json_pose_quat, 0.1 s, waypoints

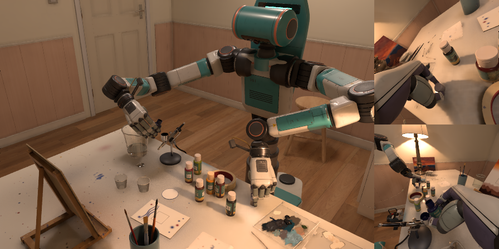R 582 -147 881, -47 42 -78, 56 82 10, 21, tips 16 30 122, 21 66 123, 4 66 123, -12 64 119, -28 63 107. L 532 253 747, 0 0 -100, -75 -66 0, 2, tips 16 -32 122, 15 -64 122, 7 -33 70, -8 -29 64, -17 -31 57. Camera 1258 627 1398, -66 -61 -44, -68 74 0
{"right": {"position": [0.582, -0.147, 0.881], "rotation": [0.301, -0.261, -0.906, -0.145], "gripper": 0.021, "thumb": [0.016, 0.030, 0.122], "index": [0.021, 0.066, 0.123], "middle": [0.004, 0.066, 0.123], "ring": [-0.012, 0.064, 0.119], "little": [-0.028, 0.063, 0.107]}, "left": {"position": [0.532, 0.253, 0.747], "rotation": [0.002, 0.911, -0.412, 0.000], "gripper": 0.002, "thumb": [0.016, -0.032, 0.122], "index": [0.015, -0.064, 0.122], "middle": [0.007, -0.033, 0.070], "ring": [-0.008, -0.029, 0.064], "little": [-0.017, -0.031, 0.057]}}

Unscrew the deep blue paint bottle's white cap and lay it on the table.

{"right": {"position": [0.584, -0.150, 0.875], "rotation": [0.268, -0.256, -0.919, -0.130], "gripper": 0.006, "thumb": [0.016, 0.048, 0.115], "index": [0.021, 0.057, 0.121], "middle": [0.004, 0.063, 0.122], "ring": [-0.013, 0.061, 0.119], "little": [-0.028, 0.064, 0.107]}, "left": {"rotation": [0.000, 0.913, -0.408, -0.002], "gripper": 0.000, "thumb": [0.016, -0.036, 0.120], "index": [0.016, -0.059, 0.121], "middle": [0.007, -0.033, 0.071], "ring": [-0.008, -0.028, 0.064], "little": [-0.016, -0.031, 0.058]}}
